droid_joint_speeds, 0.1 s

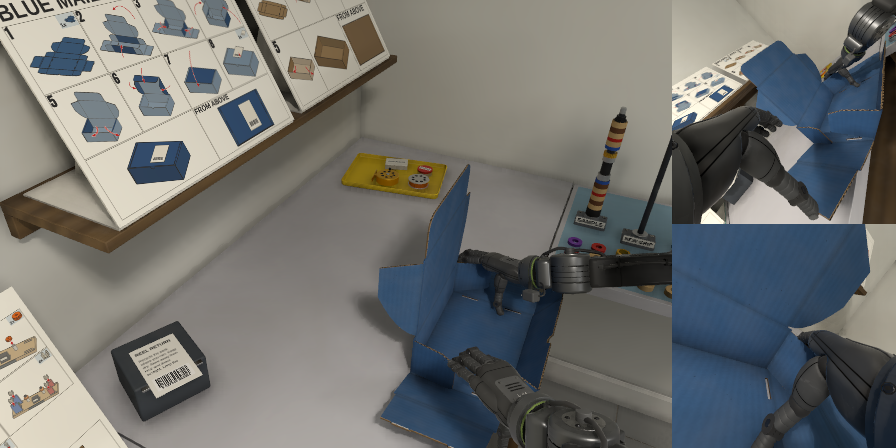R joints -3 23 -32 99 -39 -41 81, 491 -162 787, 47 10 -88, 86 -26 43, 81, tips 12 -31 88, 17 100 98, 4 100 99, -10 101 95, -24 98 78. L joints -8 77 -49 134 -48 -25 93, 341 187 896, 41 -23 -88, -70 54 -47, 81, tips 14 20 99, 18 -93 102, 4 -94 102, -11 -92 100, -24 -91 84. Torso joints 785. Base. Camera 214 721 1507, 48 -69 -54, -82 -57 0

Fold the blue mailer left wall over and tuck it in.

[0.00, 0.00, 0.00, 0.00, 0.00, 0.00, 0.00, 0.00, 0.000, 0.000, 0.000, 0.000, 0.000, 0.000, 0.000, 0.000, 0.000, 0.000, 0.000, 0.000, 0.000, 0.000, 0.000, 1.10, 0.23, -0.65, -0.16, 2.95, 0.14, -2.68, 0.00, -0.008, 0.036, -0.044, 0.000, -0.025, -0.023, 0.000, -0.033, -0.024, 0.000, -0.024, -0.027, -0.012, -0.030, -0.041, 0.000, 0.000, 0.000, 0.00]
